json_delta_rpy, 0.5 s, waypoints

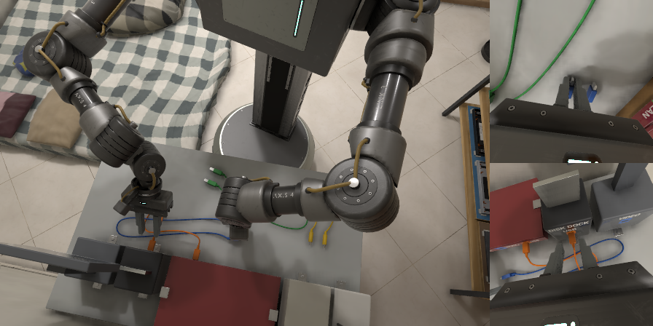R 649 -67 105, 62 17 -77, 27 -96 0, 30. L 518 128 17, 0 0 -100, 91 42 0, 10. Base. Camera 632 200 885, -31 -16 -94, -45 89 0

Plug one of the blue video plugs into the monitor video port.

{"right": {"position": {"x": -7.4, "y": -22.2, "z": 9.0}, "rotation": {"roll": 3.2, "pitch": 0.6, "yaw": 0.0}, "grip": 0.33}, "left": {"position": {"x": 5.1, "y": -7.3, "z": 49.9}, "rotation": {"roll": 2.2, "pitch": -4.9, "yaw": -6.5}, "grip": 0.00}, "base": {"forward": 0.1, "left": 0.0, "turn_left": 0.0}}
